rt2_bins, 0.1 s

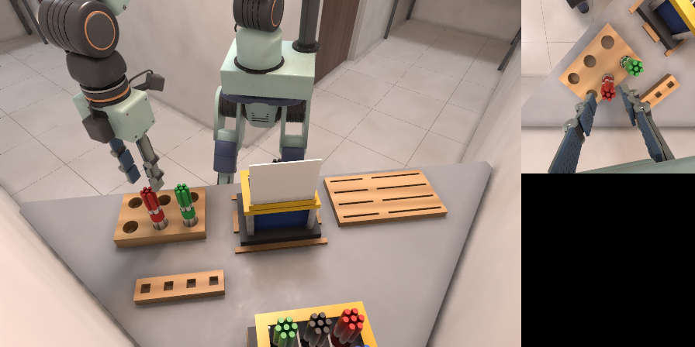R 523 -158 191, 0 0 -100, 26 96 0, 44. Base. Camera 887 119 625, -68 -9 -73, -13 99 0

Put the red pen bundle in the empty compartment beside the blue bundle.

0 128 127 126 128 128 128 174 128 128 128
